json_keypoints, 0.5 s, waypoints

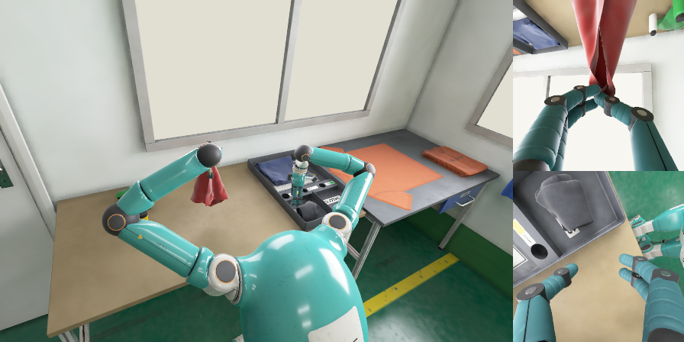R 371 -243 952, -1 1 -100, -89 46 1, 59, tips 0 -39 145, 12 37 147, -12 38 147. L 483 121 1204, 83 -30 -47, 34 94 1, 0, tips 0 3 141, 12 -5 144, -12 -7 145. Base. Camera -366 427 1727, 71 -44 -55, -48 -88 8
{"right": {"points": [371.4, -243.2, 1071.7, 405.8, -261.0, 951.4, 335.5, -224.2, 952.0], "thumb": [0.0, -38.7, 145.2], "index": [11.5, 37.5, 146.9], "middle": [-11.5, 38.1, 146.9]}, "left": {"points": [383.6, 156.1, 1260.5, 486.7, 130.1, 1203.9, 479.9, 111.2, 1203.8], "thumb": [0.0, 3.0, 141.2], "index": [11.5, -5.4, 144.4], "middle": [-11.5, -6.8, 144.8]}, "base": [0.0, 0.0, 0.000]}

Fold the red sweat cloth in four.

{"right": {"points": [371.2, -241.6, 1072.2, 405.9, -259.8, 951.9, 335.0, -222.6, 952.4], "thumb": [0.0, -39.0, 145.3], "index": [11.5, 37.8, 146.9], "middle": [-11.5, 38.4, 146.9]}, "left": {"points": [383.2, 158.2, 1260.3, 486.3, 132.1, 1203.8, 479.6, 113.2, 1203.7], "thumb": [0.0, -10.5, 133.2], "index": [11.5, 7.3, 138.0], "middle": [-11.5, 6.8, 138.5]}, "base": [-0.4, 0.1, 0.001]}
